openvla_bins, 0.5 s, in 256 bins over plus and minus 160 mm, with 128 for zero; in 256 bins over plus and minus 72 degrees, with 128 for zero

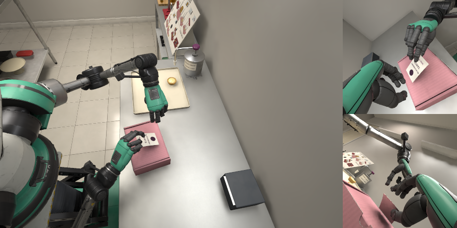R -122 102 678, 63 -24 74, 14 -90 -42, 33, tips 15 21 124, 23 69 125, 7 69 125, -10 40 66, -21 39 60. L -74 11 710, -3 58 82, -34 -78 53, 14, tips 15 -32 124, 24 -62 126, 6 -61 125, -9 -40 66, -21 -39 60. Base. Camera 740, 3 -57 -82

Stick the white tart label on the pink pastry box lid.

123 138 140 129 128 128 85 127 129 128 128 128 128 128 128 128 128 128 128 128 128 128 128 183 134 128 129 128 36 128 128 128 128 128 128 128 128 128 128 128 128 128 128 128 128 128 128
